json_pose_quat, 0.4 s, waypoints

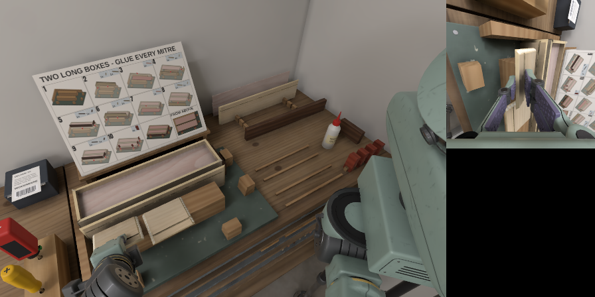R 715 136 125, 49 -49 -72, 51 -51 69, 16. Base. Camera 414 300 693, 19 -67 -71, -96 -27 -1
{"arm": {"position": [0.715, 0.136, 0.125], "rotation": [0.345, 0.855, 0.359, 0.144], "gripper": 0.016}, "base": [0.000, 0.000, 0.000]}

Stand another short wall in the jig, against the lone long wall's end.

{"arm": {"position": [0.739, 0.113, 0.180], "rotation": [0.183, 0.906, 0.374, 0.077], "gripper": 0.000}}
